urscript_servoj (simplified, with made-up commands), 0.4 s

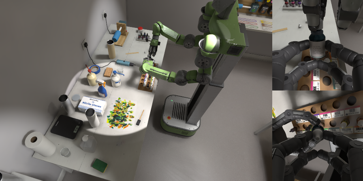R joints 3 -32 91 52 156 140 -124, 460 -101 220, 3 47 -88, -21 -86 -46, 12, tips 19 -13 147, 18 15 147, -18 6 143, -18 -7 144. L joints -7 -18 63 48 94 -103 39, 474 -73 168, -1 -88 -48, -100 0 1, 19, tips 19 17 146, 18 -18 146, -18 -5 141, -18 5 140. Torso joints 735. Base. Camera 319 1092 1328, 14 -56 -82, -97 -25 1
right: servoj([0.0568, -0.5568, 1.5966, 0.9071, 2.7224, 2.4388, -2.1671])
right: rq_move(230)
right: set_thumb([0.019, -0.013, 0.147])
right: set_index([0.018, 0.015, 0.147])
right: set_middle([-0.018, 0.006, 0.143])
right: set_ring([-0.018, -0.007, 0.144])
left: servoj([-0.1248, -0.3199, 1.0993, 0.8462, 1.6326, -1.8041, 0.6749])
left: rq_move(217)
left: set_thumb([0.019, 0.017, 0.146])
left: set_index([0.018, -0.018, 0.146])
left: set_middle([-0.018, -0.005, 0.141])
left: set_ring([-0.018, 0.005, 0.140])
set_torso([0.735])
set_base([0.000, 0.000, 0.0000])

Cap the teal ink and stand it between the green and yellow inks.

right: servoj([0.0204, -0.4472, 1.4794, 0.9719, 2.6458, 2.5265, -1.3190])
right: rq_move(255)
right: set_thumb([0.019, -0.004, 0.143])
right: set_index([0.016, 0.003, 0.143])
right: set_middle([-0.018, 0.003, 0.142])
right: set_ring([-0.018, -0.005, 0.142])
left: servoj([-0.1241, -0.3205, 1.0989, 0.8475, 1.6341, -1.8042, 0.6724])
left: rq_move(247)
left: set_thumb([0.019, -0.014, 0.129])
left: set_index([0.018, 0.025, 0.119])
left: set_middle([-0.018, 0.022, 0.123])
left: set_ring([-0.018, -0.022, 0.123])
set_base([0.000, 0.000, -0.0002])
